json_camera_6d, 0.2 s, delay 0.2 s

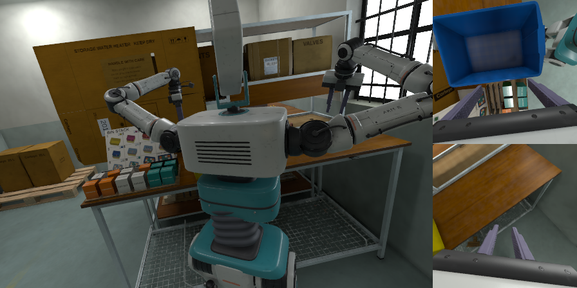R 505 -145 871, 21 67 71, 82 27 -50, 38. L -182 -104 1098, 14 93 33, 17 31 -94, 128. Base. Camera 1430, -14 -93 -33
{"right": {"position": [0.505, -0.145, 0.871], "rotation": [0.525, -0.691, 0.498, 0.825, 0.268, -0.498], "gripper": 0.038}, "left": {"position": [-0.182, -0.104, 1.098], "rotation": [0.976, -0.186, 0.116, 0.170, 0.309, -0.936], "gripper": 0.128}, "base": [0.000, 0.000, 0.000]}

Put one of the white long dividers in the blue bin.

{"right": {"position": [0.504, -0.145, 0.871], "rotation": [0.525, -0.691, 0.498, 0.825, 0.268, -0.498], "gripper": 0.038}, "left": {"position": [-0.236, -0.075, 1.118], "rotation": [0.977, -0.184, 0.107, 0.161, 0.310, -0.937], "gripper": 0.082}, "base": [0.000, 0.000, 0.000]}
